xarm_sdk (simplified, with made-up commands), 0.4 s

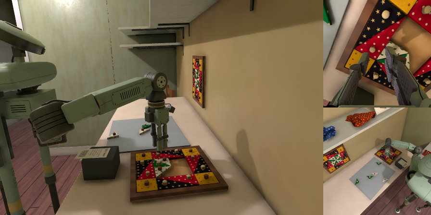R 680 -110 79, 0 -1 -100, 59 -81 1, 32. Base. Camera 668 -890 426, 4 97 -25, 100 -5 -4
arm.set_servo_cartesian([680.4, -109.7, 78.8, 179.7, 0.0, 36.3])
arm.set_gripper_position(229)
base.move(0.0, 0.0, 0.0)

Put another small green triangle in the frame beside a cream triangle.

arm.set_servo_cartesian([683.9, -8.4, 77.5, 180.1, 0.2, 33.4])
base.move(-0.2, 0.1, 0.0)
